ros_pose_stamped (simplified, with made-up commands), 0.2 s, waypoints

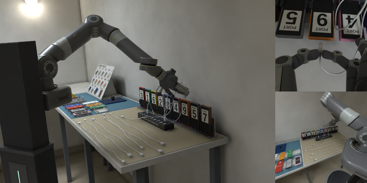R 528 -546 191, 61 -44 -66, 58 81 0, 4, tips 0 -16 158, 30 94 177, 0 11 161, -30 103 173. Base. Camera -991 -1081 537, 86 47 -19, 46 -88 -7
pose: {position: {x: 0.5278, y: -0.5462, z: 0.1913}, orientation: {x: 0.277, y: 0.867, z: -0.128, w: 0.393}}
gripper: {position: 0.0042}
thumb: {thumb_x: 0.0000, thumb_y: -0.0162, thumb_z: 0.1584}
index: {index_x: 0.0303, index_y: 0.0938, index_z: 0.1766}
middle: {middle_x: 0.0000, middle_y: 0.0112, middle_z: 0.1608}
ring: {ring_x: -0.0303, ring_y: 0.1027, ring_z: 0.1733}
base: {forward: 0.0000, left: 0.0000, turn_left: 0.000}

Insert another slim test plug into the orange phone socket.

pose: {position: {x: 0.5287, y: -0.5459, z: 0.1882}, orientation: {x: 0.278, y: 0.867, z: -0.128, w: 0.393}}
gripper: {position: 0.0000}
thumb: {thumb_x: 0.0000, thumb_y: -0.0099, thumb_z: 0.1550}
index: {index_x: 0.0303, index_y: 0.0928, index_z: 0.1766}
middle: {middle_x: 0.0000, middle_y: 0.0007, middle_z: 0.1555}
ring: {ring_x: -0.0303, ring_y: 0.0975, ring_z: 0.1755}
base: {forward: 0.0000, left: 0.0000, turn_left: -0.001}
